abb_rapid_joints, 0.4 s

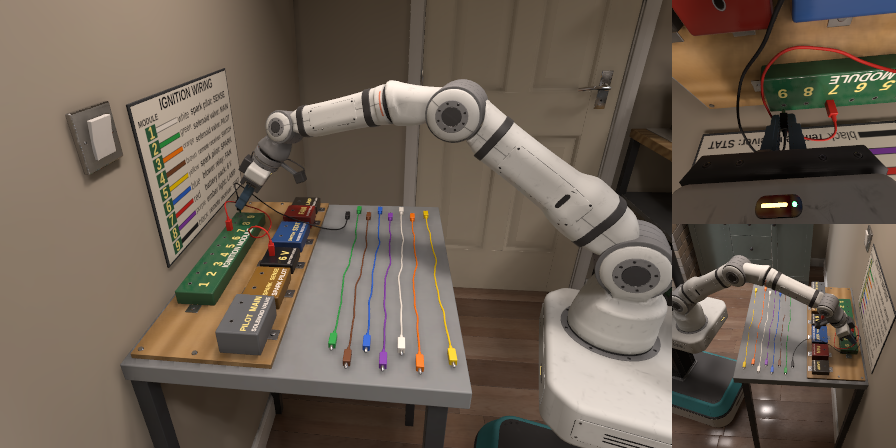R joints 3 48 57 15 43 -26, 872 0 929, 55 15 -82, -26 96 0, 11. Torso joints 364. Base. Camera 279 785 1350, 36 -81 -46, -92 -39 -4
MoveAbsJ [2.8,48.3,56.6,15.0,42.9,-26.2], vmax, fine, tool0;
g_MoveTo 10.5;
Set_torso [363.7];
Set_base [0.0,0.0,0.0];

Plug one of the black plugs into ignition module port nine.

MoveAbsJ [2.7,48.6,57.4,15.2,41.8,-26.5], vmax, fine, tool0;
g_MoveTo 0.0;
Set_base [0.1,0.0,0.0];
